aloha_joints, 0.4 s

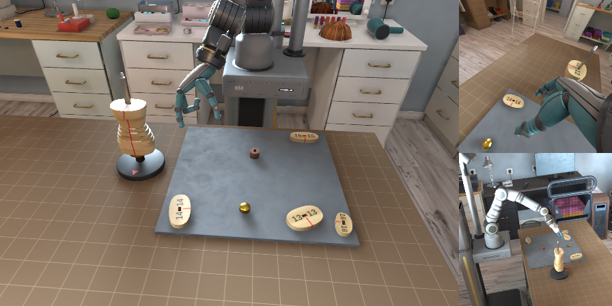R joints -9 20 -22 106 -20 27 106, 552 -118 205, 49 27 -83, 7 -96 -28, 47, tips 13 -1 105, 13 80 105, 5 36 62. Torso joints 515. Base. Camera 1107 -19 549, -79 -4 -62, -7 100 1
[-0.155, 0.343, -0.378, 1.857, -0.358, 0.470, 1.859, 0.58, 0.013, -0.001, 0.105, 0.013, 0.080, 0.105, 0.005, 0.036, 0.062, 0.515, 0.000, 0.000, 0.000]

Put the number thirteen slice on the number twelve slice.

[0.385, 0.514, 0.266, 1.747, 0.053, 0.321, 0.812, 0.59, 0.013, -0.001, 0.105, 0.013, 0.080, 0.105, 0.005, 0.036, 0.062, 0.515, 0.000, 0.000, 0.000]
